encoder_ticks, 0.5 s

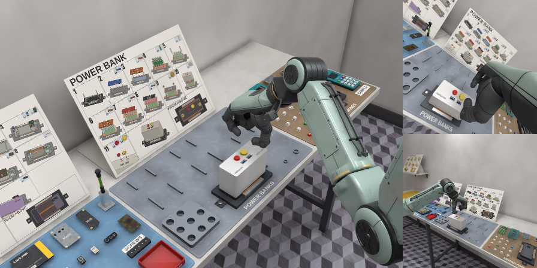R joints 20 -1 116 18 -82 -27, 536 -82 969, 1 0 -100, 99 17 1, 20, tips 22 28 129, 23 82 130, 8 53 86, -14 49 76. Torso joints 780. Base. Camera -53 497 1665, 62 -46 -64, -62 -79 -3
2276,2041,3366,2250,1114,1742,20,22,28,129,23,82,130,8,53,86,-14,49,76,780,0,0,2048

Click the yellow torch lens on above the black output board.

2311,2009,3498,2267,1005,1746,39,17,17,139,20,96,140,8,52,89,-14,48,79,780,0,0,2048
